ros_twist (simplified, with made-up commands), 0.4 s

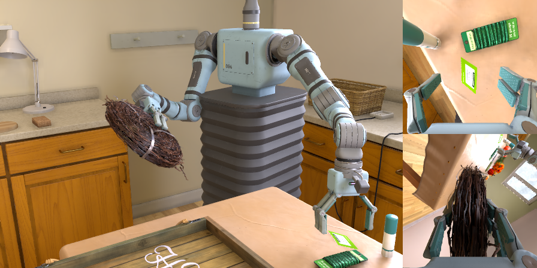R 516 32 193, 43 84 -33, -44 51 74, 57. L 382 624 37, 12 10 -99, 81 -59 4, 112. Camera 1255 1063 567, -65 -71 -29, -73 68 -2

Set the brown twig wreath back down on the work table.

right_twist: {linear: {x: 0.000, y: 0.001, z: 0.000}, angular: {x: 0.00, y: 0.00, z: 0.00}}
right_gripper: {position: 0.048}
left_twist: {linear: {x: 0.084, y: -0.100, z: 0.094}, angular: {x: -0.18, y: -0.13, z: 0.27}}
left_gripper: {position: 0.112}
